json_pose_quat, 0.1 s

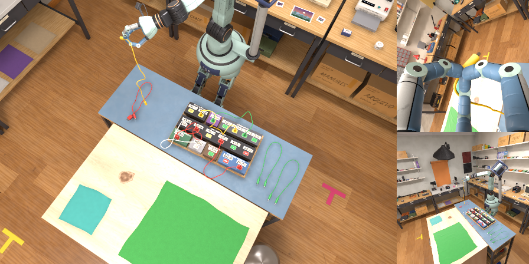R 494 -199 570, 72 -62 -32, -33 11 -94, 0, tips 0 -7 133, 5 4 130, -7 8 134. Base. Camera 1081 503 1626, -34 -18 -92, -52 85 2
{"arm": {"position": [0.494, -0.199, 0.570], "rotation": [0.208, -0.386, 0.715, -0.544], "gripper": 0.000, "thumb": [0.000, -0.007, 0.133], "index": [0.005, 0.004, 0.130], "middle": [-0.007, 0.008, 0.134]}, "base": [0.000, 0.000, 0.000]}

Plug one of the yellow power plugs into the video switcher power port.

{"arm": {"gripper": 0.011, "thumb": [0.000, 0.011, 0.118], "index": [-0.012, -0.007, 0.114], "middle": [0.014, -0.008, 0.111]}}
